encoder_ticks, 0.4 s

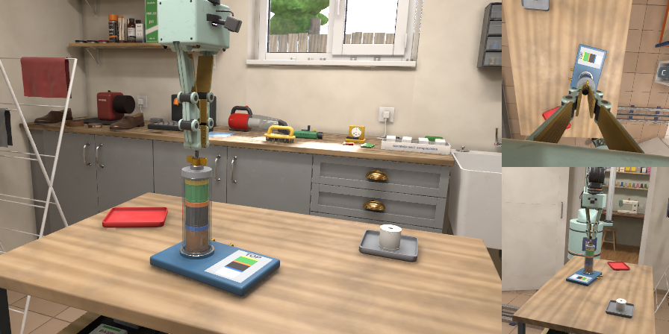R joints 15 31 110 0 39 20, 713 -187 1109, 1 0 -100, -58 -82 0, 15. Torso joints 220. Base. Camera 689 -975 1220, 16 96 -21, 99 -16 3
2222,2401,3296,2047,2491,2275,15,220,0,0,2048

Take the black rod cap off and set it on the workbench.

2222,2392,3288,2048,2509,2274,0,220,0,0,2048
